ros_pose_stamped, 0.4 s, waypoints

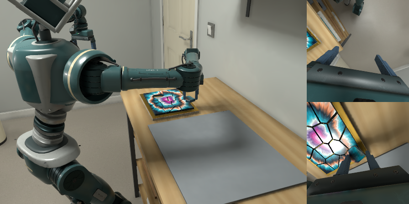R 543 -282 74, 0 1 -100, 61 -79 -1, 46. L 354 254 258, 0 0 -100, -23 97 0, 110. Base. Camera -420 -891 619, 67 59 -45, 65 -76 -4
right_pose: {position: {x: 0.5432, y: -0.2820, z: 0.0744}, orientation: {x: -0.947, y: -0.321, z: 0.000, w: 0.005}}
right_gripper: {position: 0.0461}
left_pose: {position: {x: 0.3536, y: 0.2542, z: 0.2580}, orientation: {x: -0.114, y: 0.993, z: 0.000, w: 0.002}}
left_gripper: {position: 0.1100}
base: {forward: 0.0000, left: 0.0000, turn_left: 0.000}

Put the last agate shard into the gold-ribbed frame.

right_pose: {position: {x: 0.5356, y: -0.1783, z: 0.0697}, orientation: {x: -0.999, y: 0.035, z: 0.002, w: 0.007}}
right_gripper: {position: 0.0422}
left_pose: {position: {x: 0.3535, y: 0.2543, z: 0.2579}, orientation: {x: -0.114, y: 0.993, z: 0.000, w: 0.002}}
base: {forward: -0.0001, left: 0.0000, turn_left: 0.000}
